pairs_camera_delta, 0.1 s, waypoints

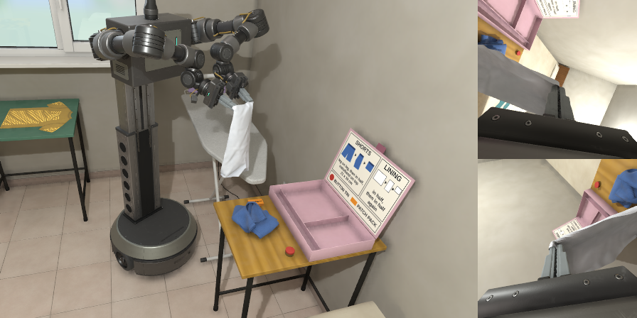R -23 -208 1377, 80 58 -15, -35 66 67, 2. L 42 -244 1445, 53 72 -44, 34 -66 -67, 2. Base. Camera 1049, 9 -84 -53

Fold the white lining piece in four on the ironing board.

R: position x=+1 y=-1 z=+0 rotation rx=+0.0 ry=+0.1 rz=+0.0 grip=-1 | L: position x=+0 y=+0 z=+1 rotation rx=+0.0 ry=+0.0 rz=-0.1 grip=-2 | base forward=+0 left=+0 turn_left=-6.5
